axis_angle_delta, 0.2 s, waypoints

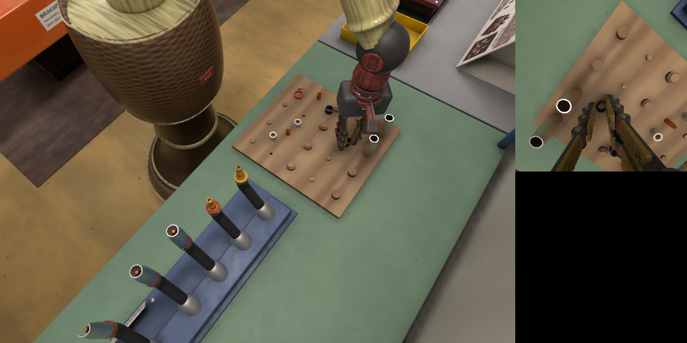R 629 18 35, 0 -1 -100, -79 -62 0, 19. Camera 719 -423 711, -29 33 -90, 82 58 -5

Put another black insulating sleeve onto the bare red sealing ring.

position: -0.1 -0.1 4.8; rotation: 0.50 0.56 -0.66 0.4; gripper: 1.3
